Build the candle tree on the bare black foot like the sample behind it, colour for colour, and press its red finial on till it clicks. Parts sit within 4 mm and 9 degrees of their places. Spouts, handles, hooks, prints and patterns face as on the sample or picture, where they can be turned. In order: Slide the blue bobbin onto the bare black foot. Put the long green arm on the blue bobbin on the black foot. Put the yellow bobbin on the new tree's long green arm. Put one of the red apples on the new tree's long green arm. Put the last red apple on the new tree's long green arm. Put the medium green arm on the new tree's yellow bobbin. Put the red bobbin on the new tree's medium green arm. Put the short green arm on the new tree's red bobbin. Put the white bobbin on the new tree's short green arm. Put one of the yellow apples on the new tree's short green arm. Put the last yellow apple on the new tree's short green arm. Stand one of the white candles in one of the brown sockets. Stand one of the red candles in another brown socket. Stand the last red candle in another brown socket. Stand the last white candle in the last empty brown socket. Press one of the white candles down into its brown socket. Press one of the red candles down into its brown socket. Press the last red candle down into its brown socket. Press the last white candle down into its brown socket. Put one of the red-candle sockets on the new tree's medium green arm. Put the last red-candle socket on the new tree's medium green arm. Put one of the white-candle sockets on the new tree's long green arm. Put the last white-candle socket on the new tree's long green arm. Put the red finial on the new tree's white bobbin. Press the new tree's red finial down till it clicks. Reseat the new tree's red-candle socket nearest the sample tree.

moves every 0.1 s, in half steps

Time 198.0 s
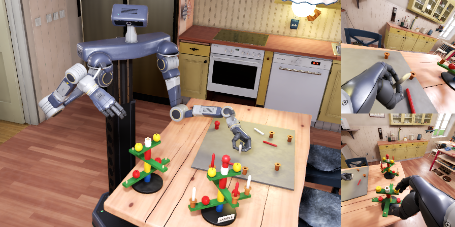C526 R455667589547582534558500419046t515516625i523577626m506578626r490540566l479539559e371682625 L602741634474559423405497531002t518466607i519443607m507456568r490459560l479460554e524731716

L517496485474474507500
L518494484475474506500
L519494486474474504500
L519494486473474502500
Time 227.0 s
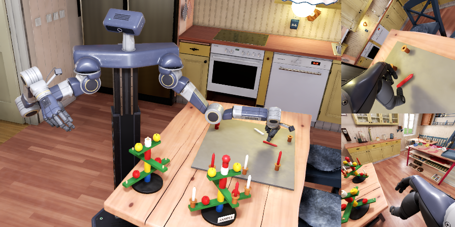C526 R411667560555582515527500404046t515516625i523577626m506578626r490540566l479539559e343682623 L650746674484598511445500417014t517473607i517432608m506456574r490460566l479461559e568704668

L497528502
hold
hold
hold
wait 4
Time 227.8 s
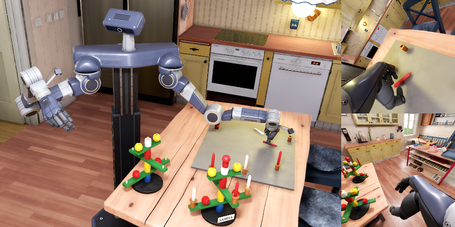C526 R411667560555582515527500404046t515516625i523577626m506578626r490540566l479539559e343682623 L650748674484598510445500417014t517473607i517432608m506456574r490460566l479461559e567705668

L500506512
L499518522
L498530524
L499534522
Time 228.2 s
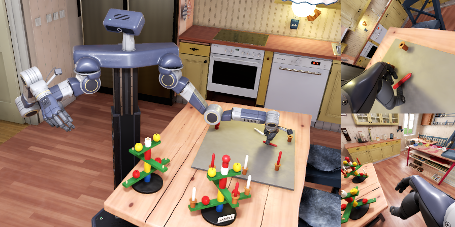C526 R411667560556582515527500404046t515516625i523577626m506578626r490540566l479539559e343682623 L650752678484598510445500417014t517473607i517432608m506456574r490460566l479461559e567707670

L498530515
L497522507
L497510502
hold
